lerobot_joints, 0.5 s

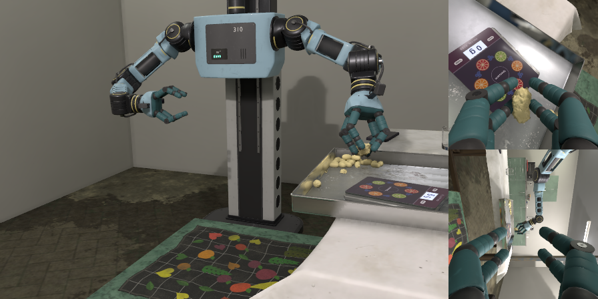R joints 25 48 -46 99 144 -59 -96, 411 -45 435, -9 100 0, 0 0 100, 44, tips 19 -30 131, 19 30 131, -19 30 131, -19 -30 131. L joints 37 62 -28 72 60 -62 120, 595 544 378, 53 12 -84, 48 -85 19, 14, tips 19 15 131, 19 -15 131, -19 -15 131, -19 15 131. Torso joints 541. Camera 1650 680 619, -88 -41 -23, -42 91 -3
{"right_j1.pos": 25.4, "right_j2.pos": 48.2, "right_j3.pos": -45.7, "right_j4.pos": 99.3, "right_j5.pos": 143.9, "right_j6.pos": -58.7, "right_j7.pos": -95.8, "right_grip.pos": 40, "right_thumb_x.pos": 18.6, "right_thumb_y.pos": -30.3, "right_thumb_z.pos": 130.8, "right_index_x.pos": 18.6, "right_index_y.pos": 30.3, "right_index_z.pos": 131.0, "right_middle_x.pos": -18.6, "right_middle_y.pos": 30.2, "right_middle_z.pos": 130.8, "right_ring_x.pos": -18.6, "right_ring_y.pos": -30.3, "right_ring_z.pos": 130.9, "left_j1.pos": 37.1, "left_j2.pos": 62.0, "left_j3.pos": -27.8, "left_j4.pos": 72.0, "left_j5.pos": 59.5, "left_j6.pos": -61.8, "left_j7.pos": 120.1, "left_grip.pos": 13, "left_thumb_x.pos": 18.6, "left_thumb_y.pos": 15.3, "left_thumb_z.pos": 130.9, "left_index_x.pos": 18.6, "left_index_y.pos": -15.2, "left_index_z.pos": 131.3, "left_middle_x.pos": -18.6, "left_middle_y.pos": -15.2, "left_middle_z.pos": 131.4, "left_ring_x.pos": -18.6, "left_ring_y.pos": 14.9, "left_ring_z.pos": 130.8, "t1.pos": 541.1}

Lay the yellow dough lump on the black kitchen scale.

{"right_j1.pos": 25.4, "right_j2.pos": 48.2, "right_j3.pos": -45.7, "right_j4.pos": 99.4, "right_j5.pos": 144.0, "right_j6.pos": -58.8, "right_j7.pos": -95.8, "right_grip.pos": 40, "right_thumb_x.pos": 18.6, "right_thumb_y.pos": -29.5, "right_thumb_z.pos": 130.8, "right_index_x.pos": 18.6, "right_index_y.pos": 30.4, "right_index_z.pos": 131.0, "right_middle_x.pos": -18.6, "right_middle_y.pos": 30.3, "right_middle_z.pos": 130.7, "right_ring_x.pos": -18.6, "right_ring_y.pos": -30.4, "right_ring_z.pos": 130.8, "left_j1.pos": 47.7, "left_j2.pos": 50.9, "left_j3.pos": -33.8, "left_j4.pos": 49.4, "left_j5.pos": 43.8, "left_j6.pos": -54.6, "left_j7.pos": 114.7, "left_grip.pos": 13, "left_thumb_x.pos": 18.6, "left_thumb_y.pos": 15.3, "left_thumb_z.pos": 130.9, "left_index_x.pos": 18.6, "left_index_y.pos": -15.4, "left_index_z.pos": 131.4, "left_middle_x.pos": -18.6, "left_middle_y.pos": -13.4, "left_middle_z.pos": 130.7, "left_ring_x.pos": -18.6, "left_ring_y.pos": 13.9, "left_ring_z.pos": 130.4, "t1.pos": 541.1}
